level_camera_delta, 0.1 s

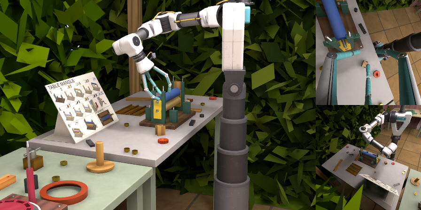R 16 440 2042, 49 86 17, 32 0 -95, 56, tips 0 -34 199, 30 17 199, -30 17 199. Base. Camera 634, 0 24 97, 100 1 0

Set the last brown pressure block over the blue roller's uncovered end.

R492560466500492499501t500500500i500500500m500500500
